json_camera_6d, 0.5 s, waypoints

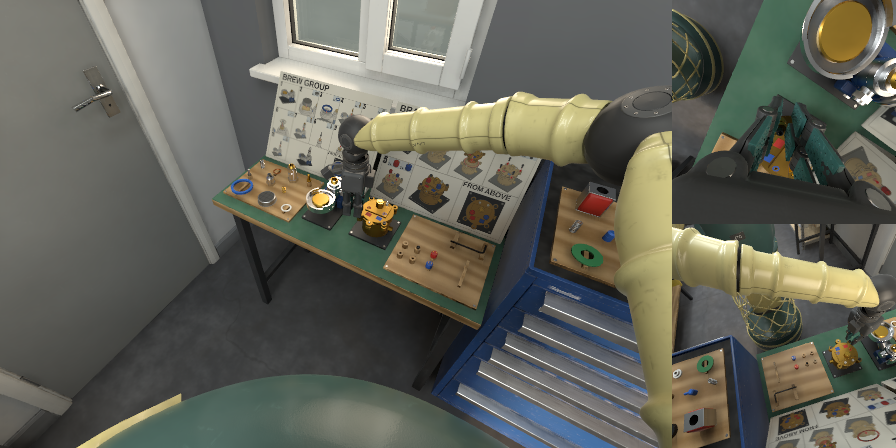R 48 -45 894, 0 68 73, 25 -71 66, 15. Camera 1472, 0 -67 -74
{"arm": {"position": [0.048, -0.045, 0.894], "rotation": [-0.968, -0.184, 0.171, 0.251, -0.711, 0.657], "gripper": 0.015}}

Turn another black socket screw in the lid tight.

{"arm": {"position": [0.054, -0.031, 0.879], "rotation": [-0.674, 0.547, -0.496, -0.739, -0.496, 0.457], "gripper": 0.015}}
